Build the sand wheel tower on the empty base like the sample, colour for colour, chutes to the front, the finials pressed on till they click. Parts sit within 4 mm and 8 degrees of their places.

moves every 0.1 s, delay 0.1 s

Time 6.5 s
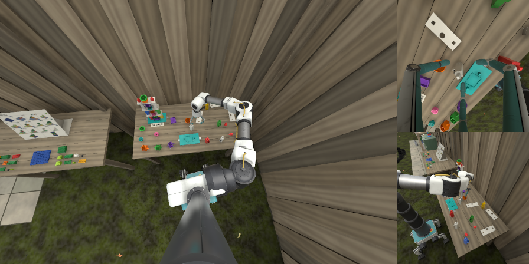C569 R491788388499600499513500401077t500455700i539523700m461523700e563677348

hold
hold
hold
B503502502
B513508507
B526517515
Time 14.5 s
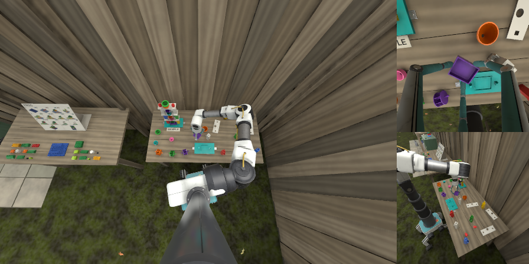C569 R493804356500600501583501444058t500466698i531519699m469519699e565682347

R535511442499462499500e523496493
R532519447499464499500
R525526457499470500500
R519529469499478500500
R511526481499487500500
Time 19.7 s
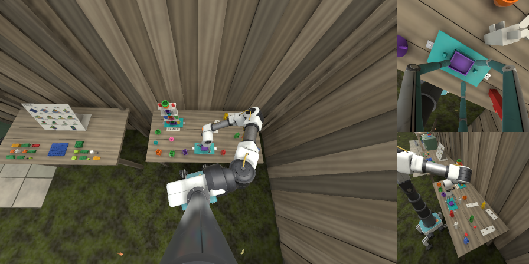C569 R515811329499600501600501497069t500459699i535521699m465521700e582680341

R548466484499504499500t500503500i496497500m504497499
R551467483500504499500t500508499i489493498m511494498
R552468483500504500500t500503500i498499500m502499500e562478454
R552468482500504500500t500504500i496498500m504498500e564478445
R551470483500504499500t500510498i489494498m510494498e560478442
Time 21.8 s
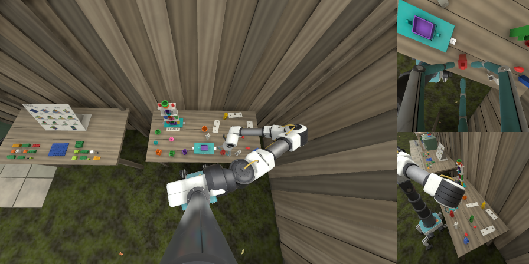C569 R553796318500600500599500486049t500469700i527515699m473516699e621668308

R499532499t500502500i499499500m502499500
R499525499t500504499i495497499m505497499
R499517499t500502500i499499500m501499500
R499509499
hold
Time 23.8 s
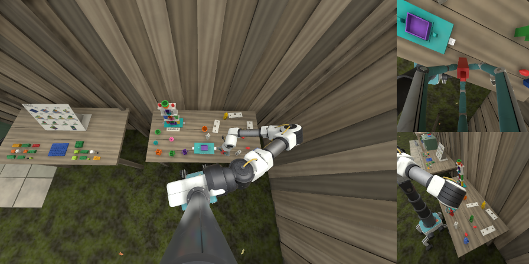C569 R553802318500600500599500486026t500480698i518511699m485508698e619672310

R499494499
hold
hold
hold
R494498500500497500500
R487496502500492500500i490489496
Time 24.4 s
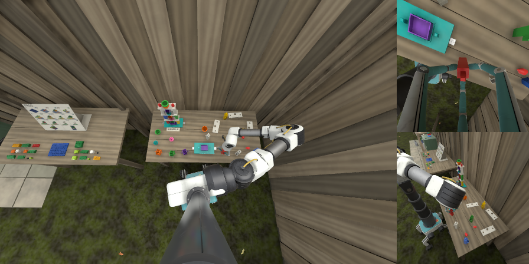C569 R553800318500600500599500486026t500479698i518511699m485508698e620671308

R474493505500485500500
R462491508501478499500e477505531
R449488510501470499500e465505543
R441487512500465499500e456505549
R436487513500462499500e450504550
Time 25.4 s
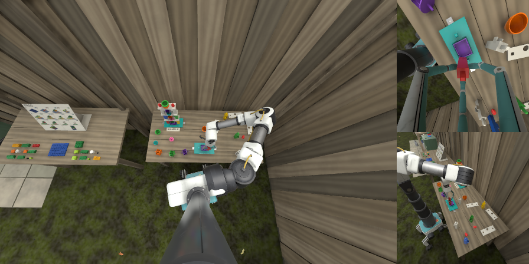C569 R516794326502600501580498559026t500479699i519509699m486508698e589675338

R451508509500471500500
R463512506500478500500
R478514503500487500500
R489513501
Rt500511498i489490496m505495498
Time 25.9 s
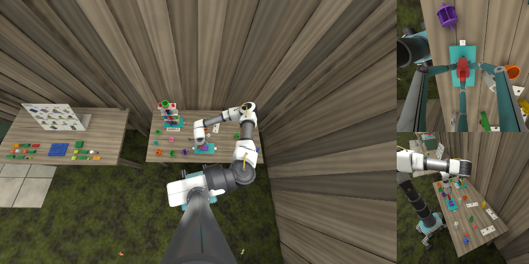C569 R498798330502600501552498585026t500479699i519509699m486508698e569678347

R499504499
hold
hold
hold
hold
hold
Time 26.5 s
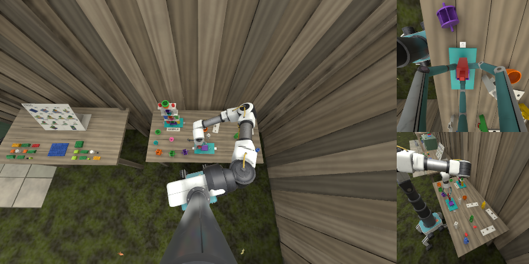C569 R497800331502600501551498586026t500479699i519509699m486508698e568679347

R500500500
R500502501499500500500
R500504501
R499505500t500512496m504495498
R499506499
R499506499
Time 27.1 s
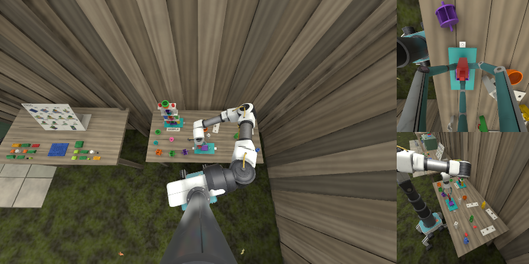C569 R497802331502600500551499586026t500479699i519510699m485508698e568680347

R500506499
R500506499
R499505498
R499505499
R499505499
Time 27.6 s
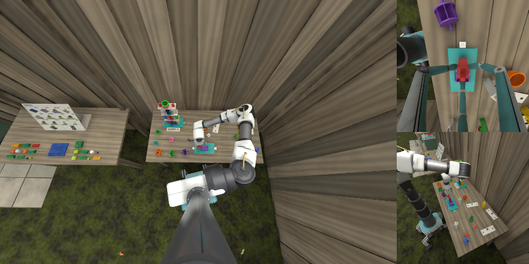C569 R497805331502600500551499586026t500479699i518510699m485508698e567682346

R500505499
hold
R499502499
hold
Rt501512496i488487495m505495498
Rt501514496i486486494m507493497
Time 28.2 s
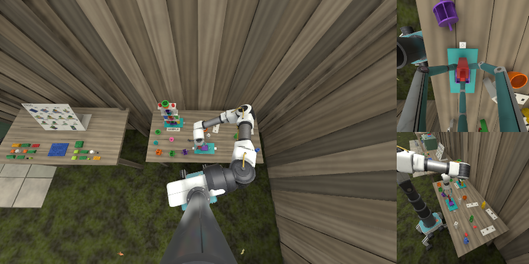C569 R497806331501600500551499586026t500479698i518510698m485508697e567683346

Rt501515495i485485493m510492496
Rt501516495i484484493m511492496
R499499499t501515496
Rm510492496
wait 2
Rt500509498i490490497m506496498
Rt500502500i498498500m501499500
R499500499t500499500i501500500m499500500
Rt500499500i501501500m499501500
Rt500498500i502501500m498501500
Rt500498500i502501500m498501500
Rt500497500i503501500m497502500
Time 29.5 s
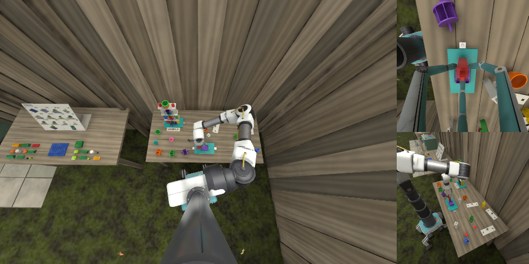C569 R497806331502600500551499586030t500477699i520511699m484508698e567683346

hold
Ri502501500m495503501
Rt500499500i501502500m495503501
Rt500499500m496503501
Rm498502501
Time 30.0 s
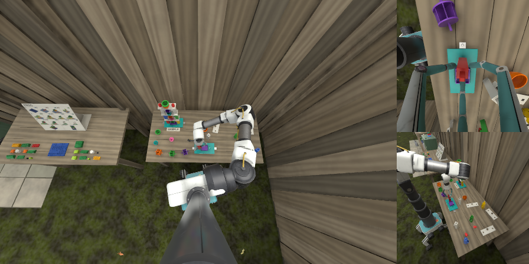C569 R497806331502600500551499586040t500473699i523513699m478512698e567683346

Ri501501500
hold
R500497499m499501500
R500494499
R500486499
R499476499t500499500
R499465500
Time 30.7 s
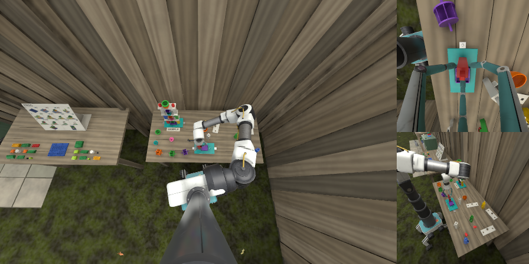C569 R497804331501600500551499586043t500473699i524514699m476514699e568681347

R501457502
R506453506500501500500
R513454515500502500500
R521458525500504500500t500497500i502501500m498501500
R530464535500505500500
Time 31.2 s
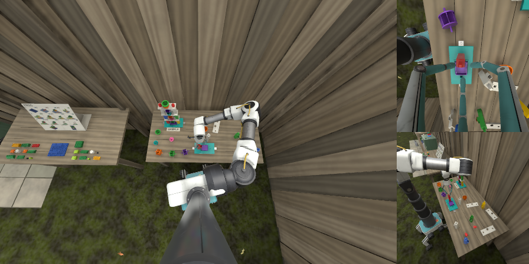C569 R499787335501600500552499585044t500472699i524514699m475514699e576670346

R536468542500506500500e542473483
R539470546500506500500
R541473548500507500500
R542478549500507500500
R543484550500507499500
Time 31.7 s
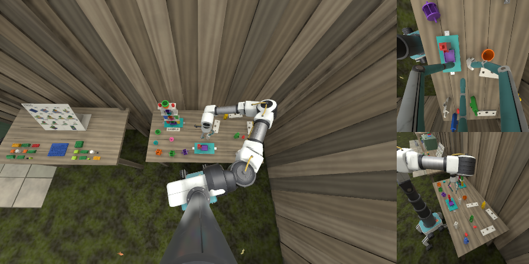C569 R514774353501600500559500581049t500469699i526515699m474515699e593660338

R543490551500506499500
R543494552500506500500
R544497552500507500500
R545499552501507500500e510500492
R545501552501507500500
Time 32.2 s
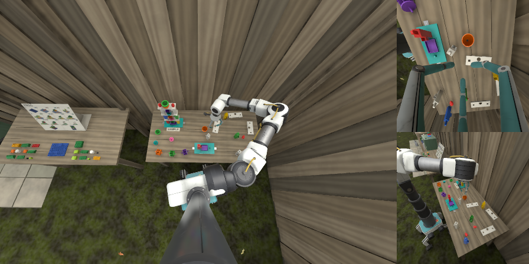C569 R532771374501600499566500575049t500469699i526515699m474515699e600660333

R544504552501506500500
R543510550501507500500
R542516549501507500500
R542522548501507500500
R540526547501506500500
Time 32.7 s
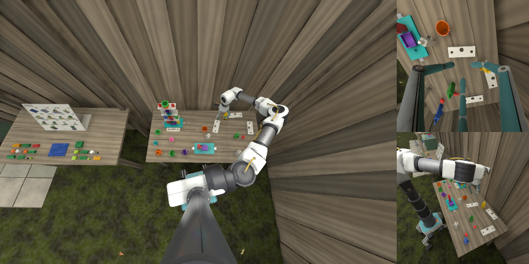C569 R550776396500600499573501568049t500469699i526515699m474515699e598664333

R538529545501506500500
R535530540501505500500
R528531531501505499500
R520528522
R511522512
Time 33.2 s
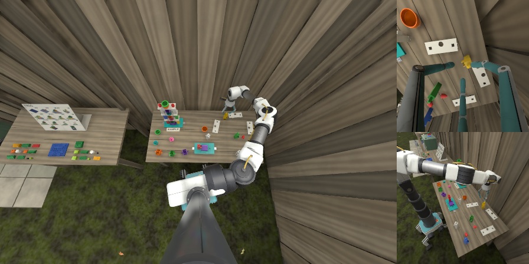C569 R565788412500600499579501562049t500469699i526515699m474515699e589675338

R505514505
R501507501
R499502499501500500500
hold
hold
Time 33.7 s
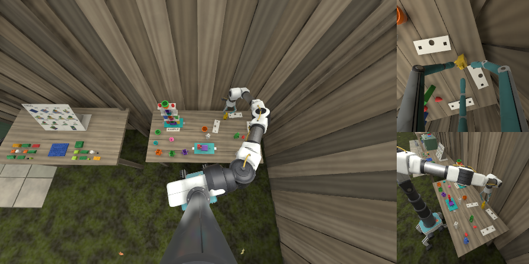C569 R567794415500600499579500561049t500469699i526515699m474515699e586678338

hold
hold
R499498498
R499497498
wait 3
R499502498500501500500
R499507498500502500500
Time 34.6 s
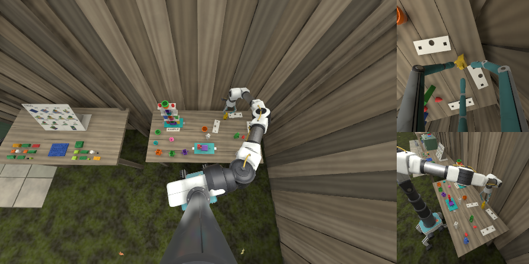C569 R567794415500600500579500561049t500469699i526515699m474515699e587678338

R498517497500503500500
R498525497501503500500
R498531497
R499532498t500502500i499500500m501499500
R499525498t500504499i495497499m505497499
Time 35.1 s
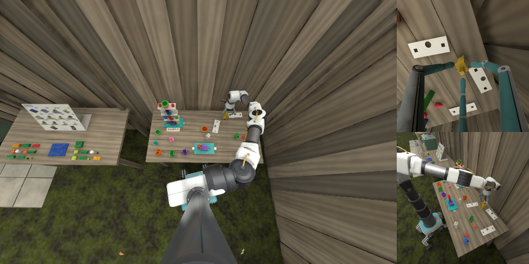C569 R567804415500600500581500559048t500469699i526515699m474515699e582685338

R499516499t500501500i499500500m501499500
R500507498t500504499i495497499m505497499
Rt500499501i502501501m498501501
R499500498
Rt500500501i500500501m501500501
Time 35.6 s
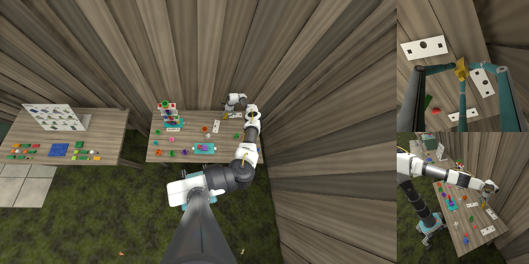C569 R567809415500600500581500558042t500472699i523513699m477513699e579689338

Rt500508500i494496500m504498500
Rt500511500i491495500
Rt500505500i496497500m505497500
Rt500504500i497498500m504497500
Rt500504498i496498498m506496498
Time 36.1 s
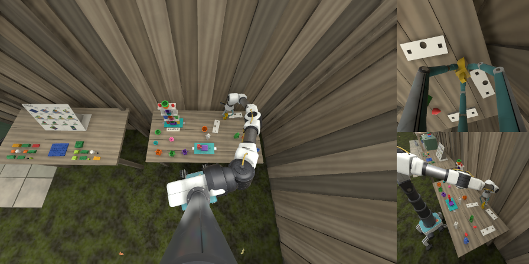C569 R567809415500600500581500558030t500479700i517510699m480512700e579689338

Rt500511496i488493495m512492495
Rt500517494i481489492m519488492
R499497498t500511497i488493496m513491495
R499494498m513490495
R499489498i490494497
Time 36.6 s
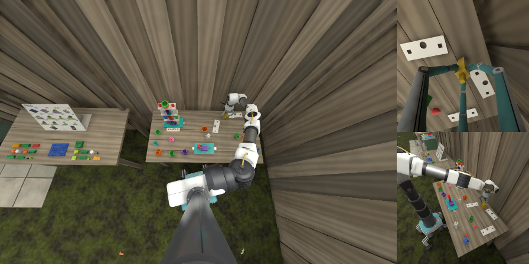C569 R567809415500600500581500558026t500481699i515509698m482512699e579689338

R499481498
R499476498
R500476498
R499480498
hold
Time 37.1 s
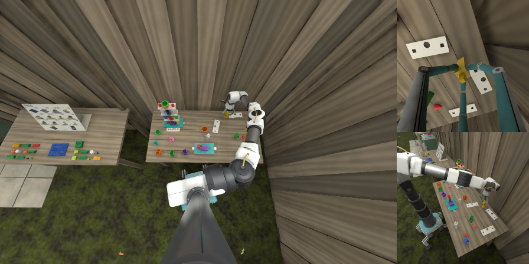C569 R567802415500600500581500558026t500481699i515509698m482512699e583684338

R499493498m512489495
hold
R499497498
hold
hold
R497497494500503500500
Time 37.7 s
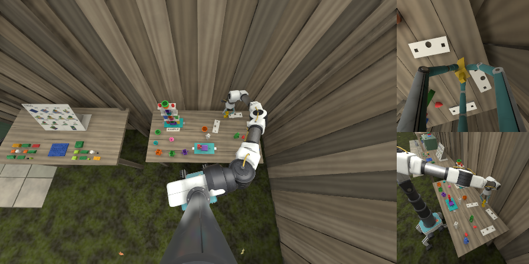C569 R567800415500600500581500558026t500481699i514508698m481511699e584682338

R493496487500507500500e506494500
R487495475500514500500
R481492463500520500500
R476491451499527500500
R471489444499532500500t500511497i491493497m512489495
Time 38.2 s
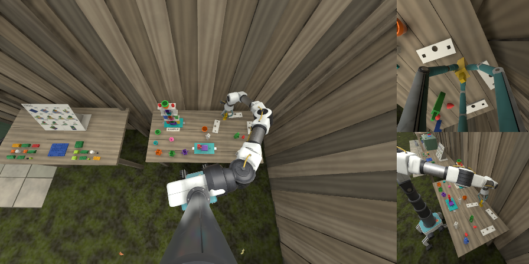C569 R561798405500600500591500541026t500481699i514508698m481511699e592676336

R469489439499535500500
R467489438499536500500
R467490437499536501500
R467490437499536501500m512489495
R468492437498536500500e511489493
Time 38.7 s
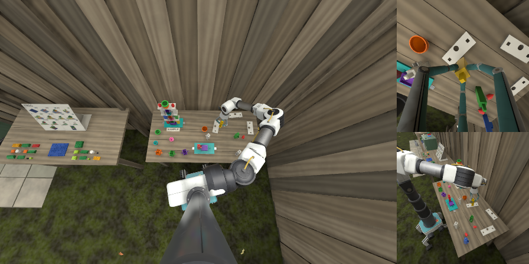C569 R548795380500600500600500492026t500481699i514508698m481511699e600669331

R468493437498536500500m512488495
R467496437498537500500
R467497437499537500500
R467498437499537499500t500513496i490493496m514488494
R467498438499536499500t500514496i488491496m516487494
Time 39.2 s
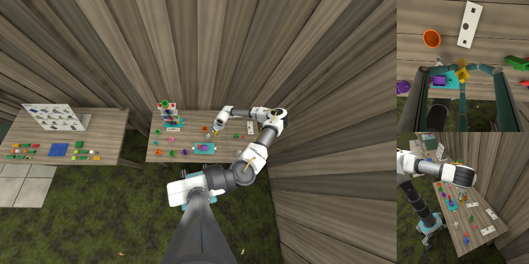C569 R535793355499600499583500444026t500480699i514508698m481510699e602667330

R468500440498535499500t500516495i486490495m518486493
R471503444498532500500t500517495i486489494m519485492
R476508453499527500500i486490494
R482513464499521500500t500512497i493494497m513489495e488515505
R488514478499513500500
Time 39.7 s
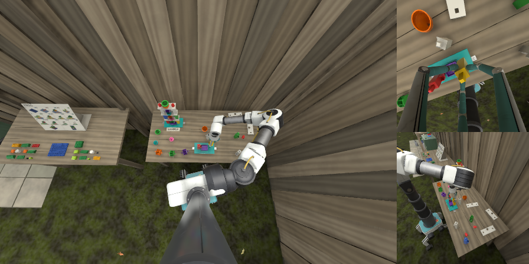C569 R524795334499600498553498415026t500480699i514508698m481510699e598673333

R494513489
R497508495
R499504498500501500500
R499500498
hold
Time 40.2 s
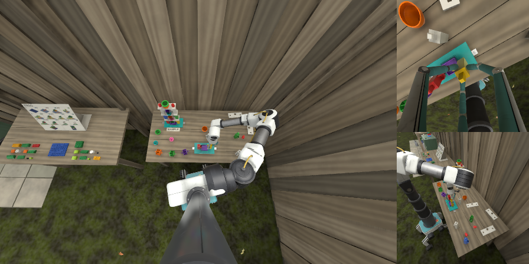C569 R523800331499600497547498412026t500480699i514508699m481510699e596675334

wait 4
R499500500
hold
hold
hold
Rt499513496i494494498m513488495
hold
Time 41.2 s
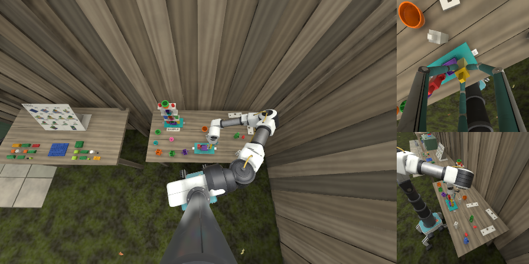C569 R523800331499600497547498412026t500480699i514508699m481510699e596675334

hold
R500499498501500500500
R500500497
R501501497502500500500
R501503496
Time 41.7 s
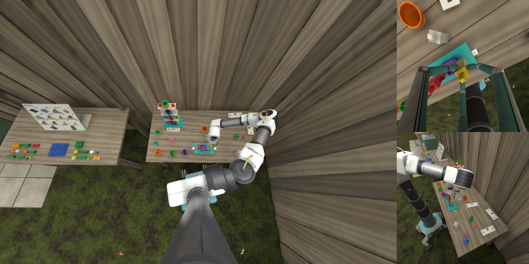C569 R523800331499600498547498412026t500480699i515508699m481510699e596676333

R501504497
R501505497501500500500
R500506499
R500506499
R499506499
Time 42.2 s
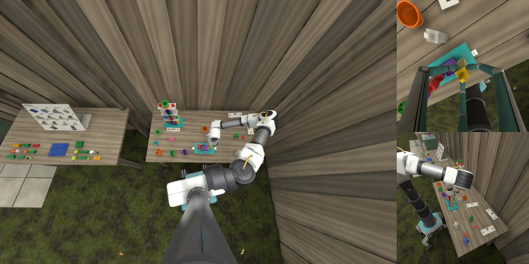C569 R524802331499600499547500412026t500480699i515508699m481510699e596677333

R499506499
R499506498
R499506499
R499506499
R499505499
